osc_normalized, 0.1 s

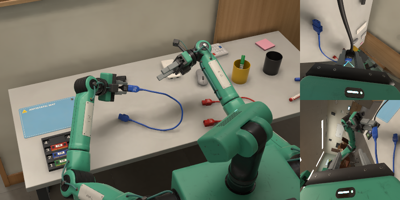R 711 -14 271, -33 94 -11, 50 7 -86, 56. L 777 131 182, 34 -78 -53, 57 -28 77, 27. Base. Camera -504 445 1349, 69 -23 -68, -31 -95 1

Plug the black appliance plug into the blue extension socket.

[0.000, 0.000, 0.000, -0.002, -0.007, 0.000, -0.03, 0.023, -0.017, -0.043, 0.015, 0.091, 0.059, 1.00, 0.000, 0.000, 0.000]
